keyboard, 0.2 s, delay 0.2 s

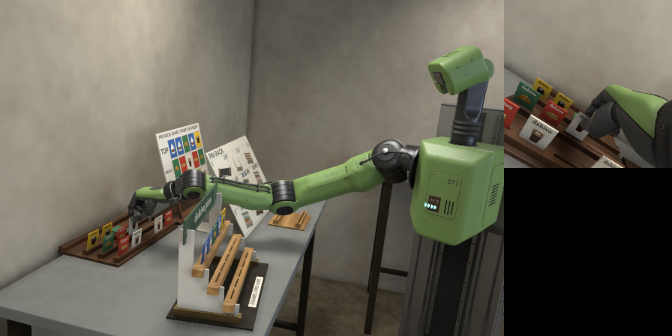R -315 480 1250, -39 91 14, -86 -42 30, 0, tips 21 48 121, 21 60 126, 5 35 76, -9 33 67. Base. Camera 552, 2 23 97, 100 -7 0

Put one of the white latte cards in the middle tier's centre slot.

> d16 r38 w3 k1 e5 l1
